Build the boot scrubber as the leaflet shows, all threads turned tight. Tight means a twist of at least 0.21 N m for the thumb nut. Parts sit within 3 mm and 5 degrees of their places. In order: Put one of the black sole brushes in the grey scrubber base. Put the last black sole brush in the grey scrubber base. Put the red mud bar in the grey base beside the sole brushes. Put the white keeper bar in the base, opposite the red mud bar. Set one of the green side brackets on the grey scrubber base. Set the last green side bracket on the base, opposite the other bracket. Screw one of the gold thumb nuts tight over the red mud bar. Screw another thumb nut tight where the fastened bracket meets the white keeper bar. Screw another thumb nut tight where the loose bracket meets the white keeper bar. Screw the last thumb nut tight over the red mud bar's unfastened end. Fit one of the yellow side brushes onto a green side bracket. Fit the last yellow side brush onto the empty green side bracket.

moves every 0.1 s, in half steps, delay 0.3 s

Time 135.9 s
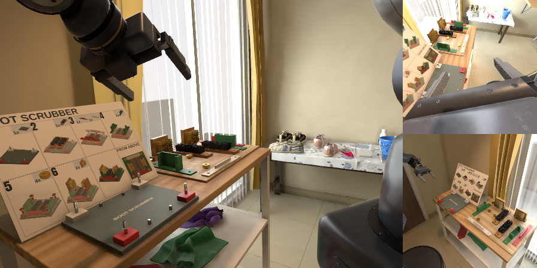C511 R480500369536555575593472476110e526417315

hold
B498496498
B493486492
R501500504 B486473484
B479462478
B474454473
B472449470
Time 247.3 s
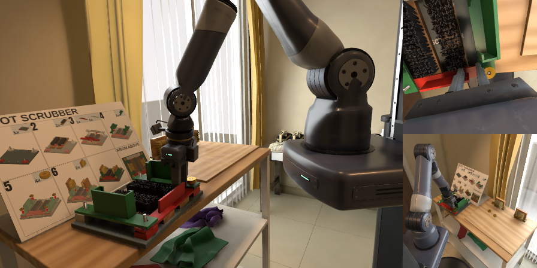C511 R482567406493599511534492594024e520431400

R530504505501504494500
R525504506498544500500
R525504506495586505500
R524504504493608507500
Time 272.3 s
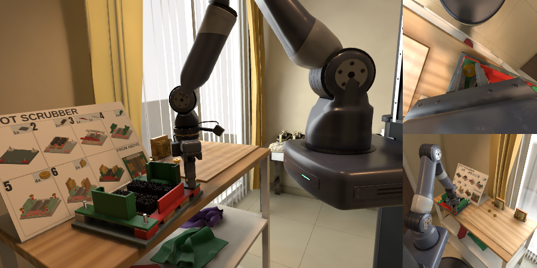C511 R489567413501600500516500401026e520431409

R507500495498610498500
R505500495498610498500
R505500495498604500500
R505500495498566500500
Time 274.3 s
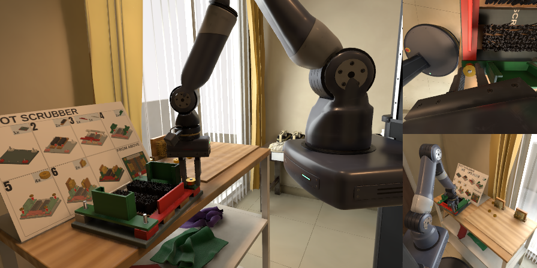C511 R489567413501600500404501527026e521431409

hold
hold
R499500494500546500500
R499500494500586500500
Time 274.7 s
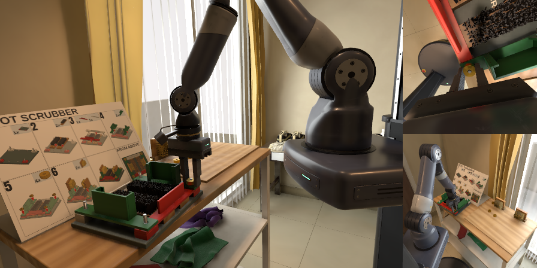C511 R489567413501600500415501553026e521431409

R499500494500564500500
hold
hold
hold
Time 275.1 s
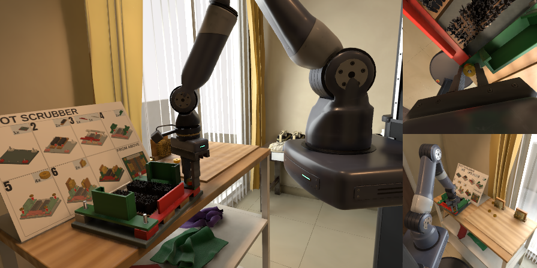C511 R490567413501600500443501582026e521431409

R499500496500546500500
R499500496500586500500
R499500496500564500500
hold
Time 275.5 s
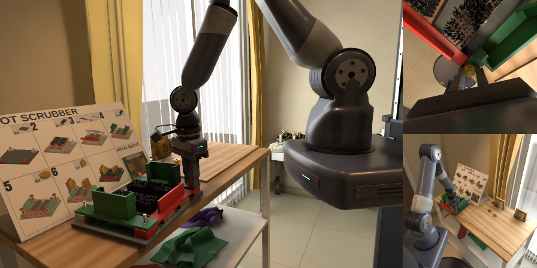C511 R490567413502600500448500585026e521431409

hold
hold
R499500496500502500510
hold
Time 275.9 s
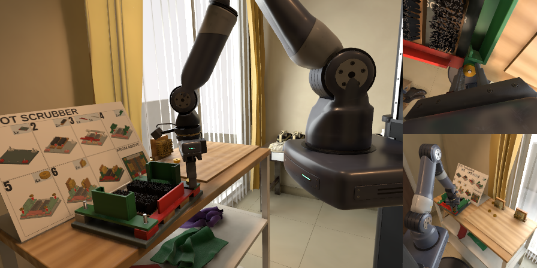C511 R490567413502600500482500598026e520431409

hold
hold
R500500502500482502500
R500500502500452502500
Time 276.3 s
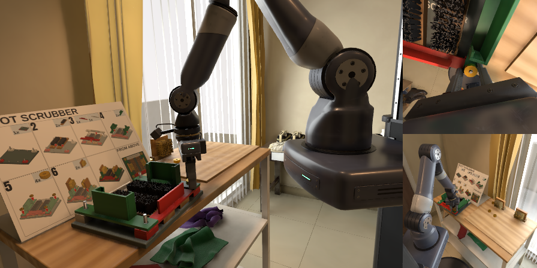C511 R489567412502600500483500599036e520431409

R502500500500430500500
R502500500500424500500
R502500500500424500500
R502500500500424500500
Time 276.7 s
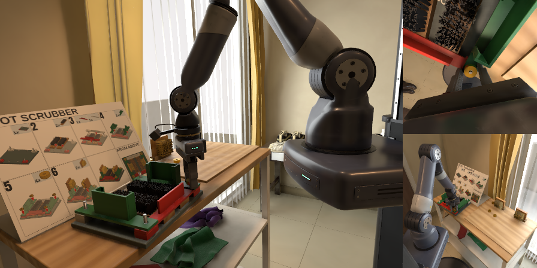C511 R489567413501600500455500589036e520431409

R502500500498440500500
R502500500498470500500
R500500502500494500464
hold
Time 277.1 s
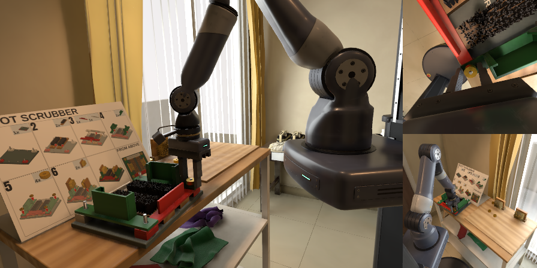C511 R489567412501600500416501554036e521431409

hold
hold
R502500498500506500500
R502500498500532500500
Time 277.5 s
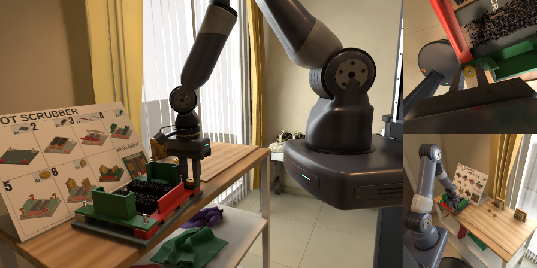C511 R489567413501600500414501551027e520431409

R502500500500558500500
R504500501500546500500
R504500499500520500500
hold
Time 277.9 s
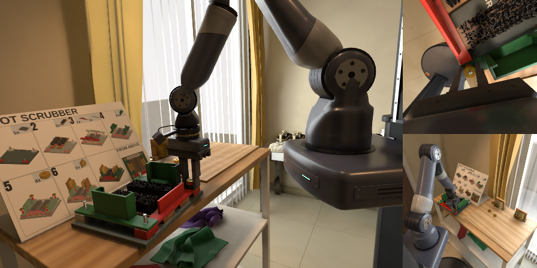C511 R489567413501600500423501564026e520431409

hold
R504500499500504500510
hold
hold
hold
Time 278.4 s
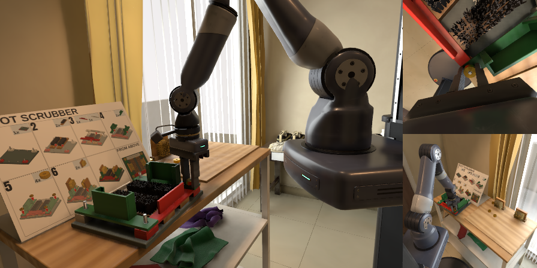C511 R489567413501600500432500574026e520431409

hold
hold
R500488500
R501472504500498500500
R502456525500492500500
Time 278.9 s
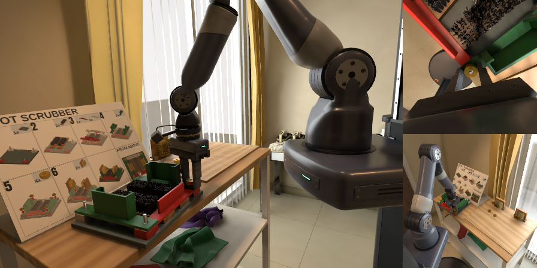C511 R489567412501600500433501575036e521431409

R503450547500484500500
R496466564500474500500
R489486573500464500503
R484498574500462500500
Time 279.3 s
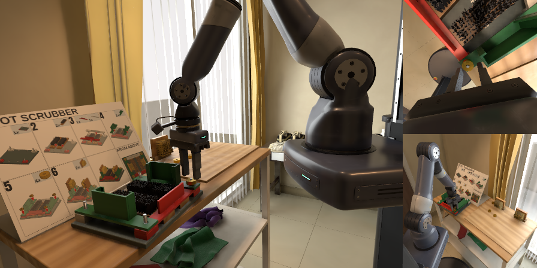C511 R489561416501600500430501572036e525427410

R483498572500462500500
R483498572502462500500
R482500574502462500500
R480504574500462500500
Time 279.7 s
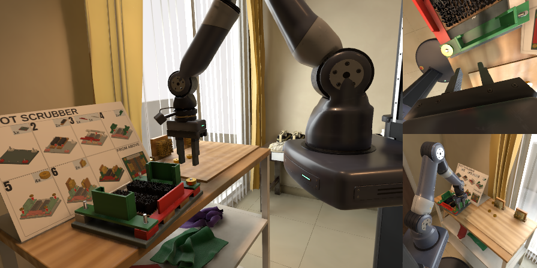C511 R487558431501600499414501552039e528427417

R480504574500462502503
R483506572500462502500
R483506572502462500500
R481508570502462500500
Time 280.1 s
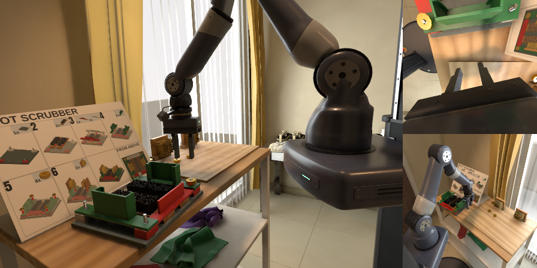C511 R483558447501600499403501526039e526430426

R481508570500462500500
R481510572500462500500
R481512572500462500503
R480514576502466500500
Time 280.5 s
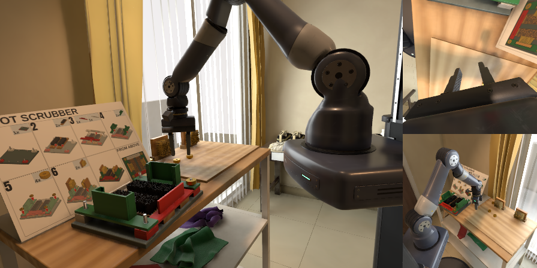C511 R478560462500600499400500497042e524435434

R478514579502472500500
R482512564500484500500
R490508541500494500500
R497502520
